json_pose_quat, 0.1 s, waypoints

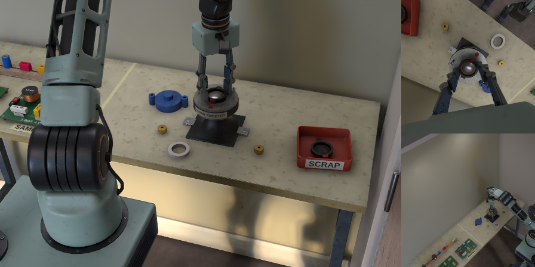R 566 -79 126, 0 0 -100, -71 71 0, 53. Base. Camera -527 -402 944, 72 24 -64, 30 -95 -2
{"arm": {"position": [0.566, -0.079, 0.126], "rotation": [0.001, 0.383, -0.924, -0.001], "gripper": 0.053}, "base": [0.000, 0.000, 0.000]}

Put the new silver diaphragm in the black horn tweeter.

{"arm": {"position": [0.566, -0.079, 0.125], "rotation": [0.001, 0.378, -0.926, -0.001], "gripper": 0.066}}
